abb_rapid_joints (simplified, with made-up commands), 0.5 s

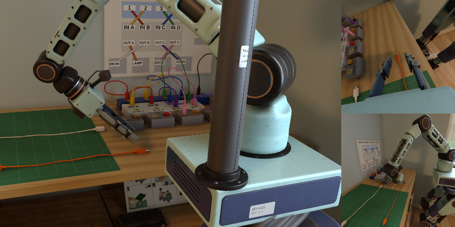R joints -38 51 6 94 -34 78 -20, 398 155 70, -8 -73 -68, -99 11 0, 46. Torso joints 350. Base. Camera -597 453 501, 87 -37 -34, -37 -93 6
MoveAbsJ [-37.9,50.9,6.4,94.0,-33.7,78.2,-19.7], v10, fine, tool0;
g_MoveTo 46.1;
Set_torso [349.8];
Set_base [0.0,0.0,0.0];

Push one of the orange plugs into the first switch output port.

MoveAbsJ [-37.6,51.6,5.9,95.9,-35.3,75.3,-19.4], v20, fine, tool0;
g_MoveTo 27.8;
Set_base [0.1,0.0,0.0];
